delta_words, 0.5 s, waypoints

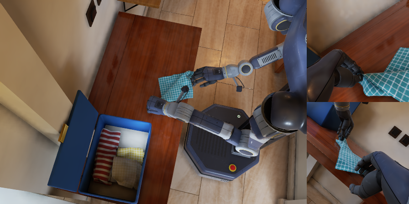R 249 1224 588, -53 84 -8, -84 -53 -5, 36, tips 15 21 125, 21 72 125, 4 73 125, -12 73 122, -28 75 109. L 32 1203 472, -6 97 25, 92 15 -36, 0, tips 13 -41 125, 21 -51 126, 4 -49 126, -12 -47 122, -28 -49 109. Base. Camera 1233, 2 93 37, 100 -2 0

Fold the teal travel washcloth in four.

R left 8 down 3 near 41 tipnear 2 cw 11 close 1t500499500i500501500m500500500r500500500 L left 12 away 9 tipaway 2 ccw 2t506466483i498519491m501510494r500499500l500499500 B500500500
